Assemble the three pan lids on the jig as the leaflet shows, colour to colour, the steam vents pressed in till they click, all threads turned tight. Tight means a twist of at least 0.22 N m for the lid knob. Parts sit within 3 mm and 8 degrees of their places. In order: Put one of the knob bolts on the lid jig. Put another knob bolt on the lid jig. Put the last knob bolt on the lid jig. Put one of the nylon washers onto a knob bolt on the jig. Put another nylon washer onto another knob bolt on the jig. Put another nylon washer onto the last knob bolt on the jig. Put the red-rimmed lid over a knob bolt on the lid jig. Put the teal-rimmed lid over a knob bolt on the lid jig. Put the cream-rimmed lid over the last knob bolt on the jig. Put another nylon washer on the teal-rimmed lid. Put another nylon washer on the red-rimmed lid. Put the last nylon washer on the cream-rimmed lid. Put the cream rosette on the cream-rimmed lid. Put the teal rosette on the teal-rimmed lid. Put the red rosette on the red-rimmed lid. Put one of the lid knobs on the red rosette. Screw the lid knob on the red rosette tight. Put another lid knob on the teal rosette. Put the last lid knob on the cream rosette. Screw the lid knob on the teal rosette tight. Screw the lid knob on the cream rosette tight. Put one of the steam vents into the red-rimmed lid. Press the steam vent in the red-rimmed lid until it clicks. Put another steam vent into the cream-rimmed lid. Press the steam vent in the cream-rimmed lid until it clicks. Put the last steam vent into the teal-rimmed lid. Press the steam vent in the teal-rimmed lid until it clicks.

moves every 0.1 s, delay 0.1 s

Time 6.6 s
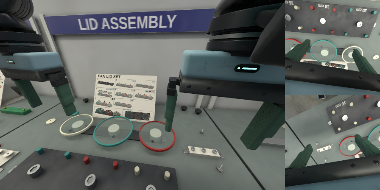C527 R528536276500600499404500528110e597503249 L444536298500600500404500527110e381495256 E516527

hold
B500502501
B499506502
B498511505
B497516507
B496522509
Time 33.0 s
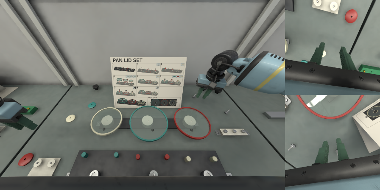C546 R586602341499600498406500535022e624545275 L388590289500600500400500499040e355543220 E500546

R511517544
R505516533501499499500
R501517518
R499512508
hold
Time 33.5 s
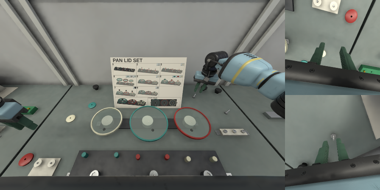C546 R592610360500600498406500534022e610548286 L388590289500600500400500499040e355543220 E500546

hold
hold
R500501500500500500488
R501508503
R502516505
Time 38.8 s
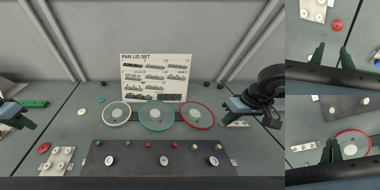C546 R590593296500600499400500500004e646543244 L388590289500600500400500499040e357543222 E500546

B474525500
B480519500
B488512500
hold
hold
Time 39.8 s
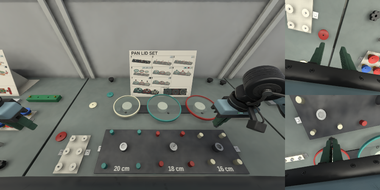C546 R577594294501600499400501499004e641543250 L388590289500600500400500499040e355543221 E500546

R447504497500498501500e472498545
R446503495500498500500e466499546
R446503493500498500500e463501544
R447504491500498501500e460501540
R447505488499498501500e457502538
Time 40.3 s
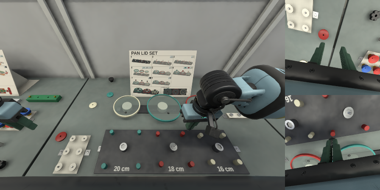C546 R548596291502600499400501495004e625543274 L388590289500600500400500499040e355543220 E500546

R447504488500498501500e452501535
R447504490500498500500
R447505491500498500500
R447507492
R447508492500498501500
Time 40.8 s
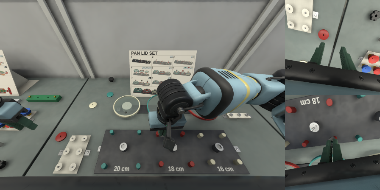C546 R519599286502600498400502492005e597544293 L388590289500600500400500499040e355543220 E500546

R448509492
R448510492500498501500
R449511492500498501500e447504505
R453512493500498500500
R460512495
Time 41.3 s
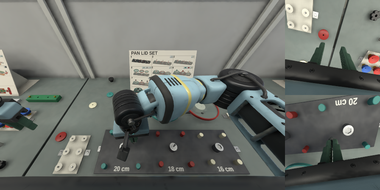C546 R491605281502600498401501488005e567547300 L388590289500600500400500499040e355543220 E500546

R475514497500499501500
R489514499
R498508499
R500502500
hold
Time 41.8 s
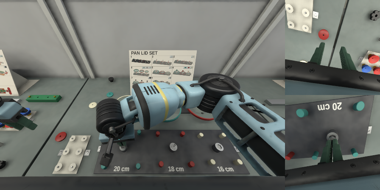C546 R481610280501600498401501487005e555551299 L388590289500600500400500499040e355543220 E500546

hold
R500503500
R499505499501499500500
R499506499
R500506499
R500504500
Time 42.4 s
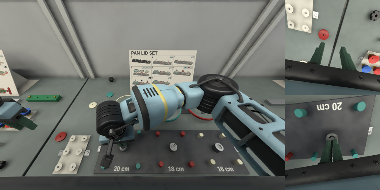C546 R481612280501600499401501486005e555552299 L388590289500600500400500499040e355543220 E500546

hold
hold
hold
R500502501
R500503501
hold
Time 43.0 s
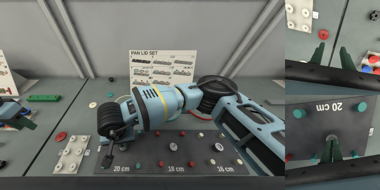C546 R481613280501600499401501486005e555553299 L388590289500600500400500499040e355543220 E500546

hold
R500502501500500500511
hold
R500501500
hold
hold
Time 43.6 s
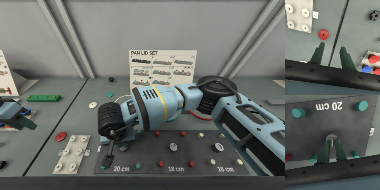C546 R481614280501600499401501486016e555553299 L388590289500600500400500499040e355543220 E500546

hold
hold
R500492500
R500483500
R500478500
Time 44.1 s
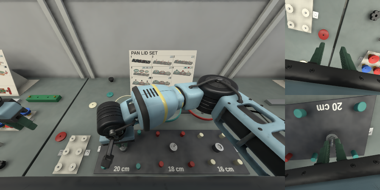C546 R481611280501600499401501486016e555552299 L388590289500600500400500499040e355543220 E500546

R501478500
R500482500
R500488500
R500494500
hold
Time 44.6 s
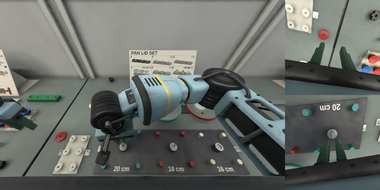C546 R481602280501600499401501486016e555547299 L388590289500600500400500499040e355543220 E500546

R500500500
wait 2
B499498500
B499494500
B498490500
B497486500
B496482500
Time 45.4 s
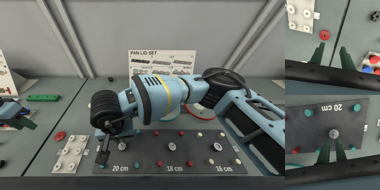C546 R481602280501600499401501486016e555546299 L388590289500600500400500499040e355543220 E500546

B495478500
B494474500
B494472500
B493469500
B493467501
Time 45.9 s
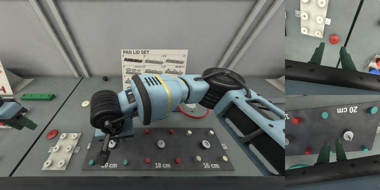C546 R481602280501600499401501486016e555546299 L388590289500600500400500499040e355543220 E500546

B493465501
B492464500
B491463500
B492462500
B492462500
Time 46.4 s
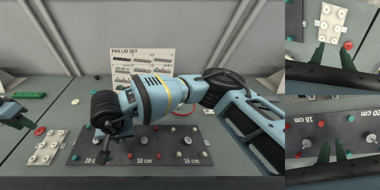C546 R481602280501600499401501486016e555546299 L388590289500600500400500499040e355543220 E500546

B492463500
B492464500
B492465500
B492467500
B493469501
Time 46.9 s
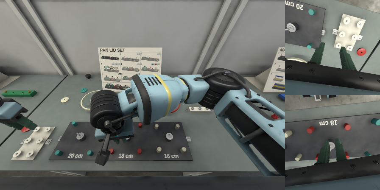C546 R481602280501600499401501486016e555547299 L388590289500600500400500499040e355543220 E500546

B494472501
B495475500
B495478500
B496481500
B497485500
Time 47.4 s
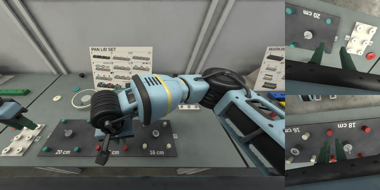C546 R481602280501600499401501486016e555547299 L388590289500600500400500499040e355543220 E500546

B498490500
B499494500
hold
hold
R501500501500500500506
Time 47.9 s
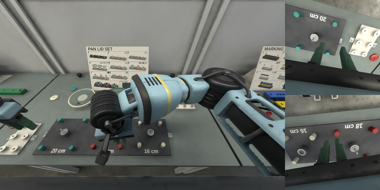C546 R481602280501600499401501486016e555547299 L388590289500600500400500499040e355543220 E500546

R509499508500501500500
R519497517500503500500
R530495526500504500500
R536494533500505500500
R539494536500506500500
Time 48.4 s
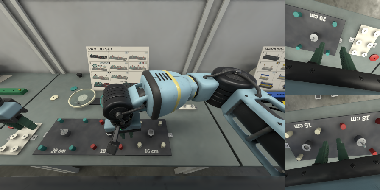C546 R489601287501600499401501490022e564546300 L388590289500600500400500499040e355543220 E500546

R539495535500506500500
R540496535500506500500
R540496535500505500500
R540497535500505499500
R540498536500506499500
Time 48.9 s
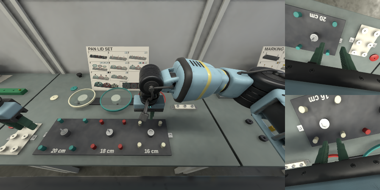C546 R510598306500600498400500501022e586545297 L388590289500600500400500499040e355543220 E500546

R539499536500506500500
R539500535501506500500
R539502535501506500500
R539503535500506500500
R540504536500505500500
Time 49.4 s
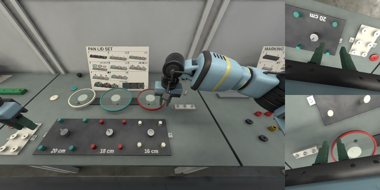C546 R532598325500600499401500512022e600545292 L388590289500600500400500499040e355543220 E500546

R540504535501505499500e511498494
R539506535501506499500e507498496
R538506535500506500500
R539509535500506500500
R539509535501506500500
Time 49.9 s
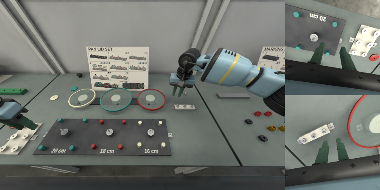C546 R553601344500600498403500522022e605546289 L388590289500600500400500499040e355543220 E500546

R538510534501505500500
R537510534501505500500
R534510531500505499500
R529511527500505499500
R517513517
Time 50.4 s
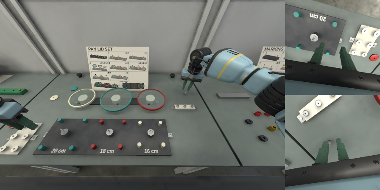C546 R574606363500600498405500532022e600548292 L388590289500600500400500499040e355543220 E500546

R507513508
R502508503
hold
hold
hold
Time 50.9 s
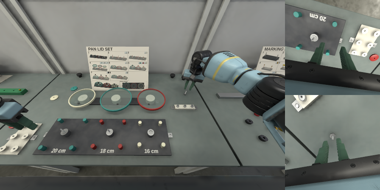C546 R579611368500600499406501535022e596550294 L388590289500600500400500499040e355543220 E500546

R501508502500500500488
R502515505
R501520504
R501520502
R501518500501500500500
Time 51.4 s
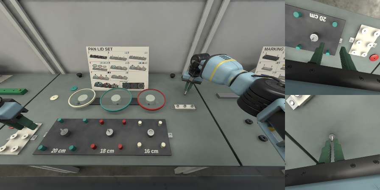C546 R579617369500600499406501535009e593553294 L388590289500600500400500499040e355543220 E500546

R500513500
R500507500
hold
hold
hold
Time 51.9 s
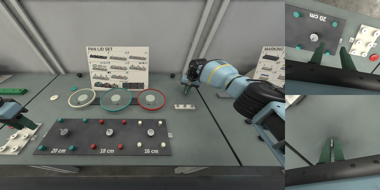C546 R580622369500600499406500535009e592556294 L388590289500600500400500499040e355543220 E500546

R501500500500500500491
hold
R500500500
hold
hold
hold
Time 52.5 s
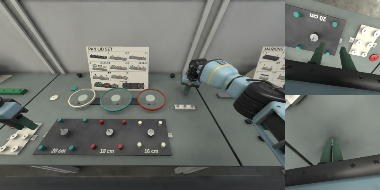C546 R580622369500600499406500535005e592556294 L388590289500600500400500499040e355543220 E500546

hold
hold
R500492500
R500484500
R500475500
R498471498
